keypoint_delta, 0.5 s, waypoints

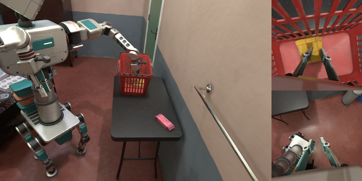R -409 527 673, 20 98 -5, 6 -6 -100, 30. L 98 838 1346, 25 97 -7, -34 2 -94, 32. Camera 896, 5 58 81, 100 -9 0

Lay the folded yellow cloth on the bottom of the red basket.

R500500500 L498482458460508510507499505
